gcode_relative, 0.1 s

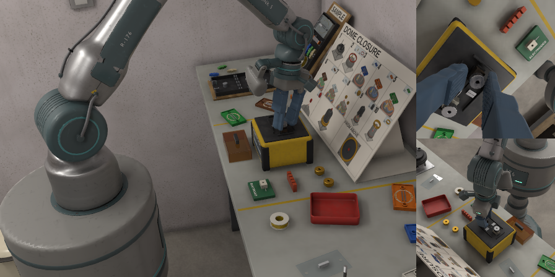R 548 79 119, -20 -5 -98, -95 -22 21, 27. Camera 40 -938 806, 24 81 -53, 93 -35 -10

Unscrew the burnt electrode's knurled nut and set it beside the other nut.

G91 G1 X1.1 Y2.5 Z0.1 A-0.1 B0.2 C-12.7 S26.6
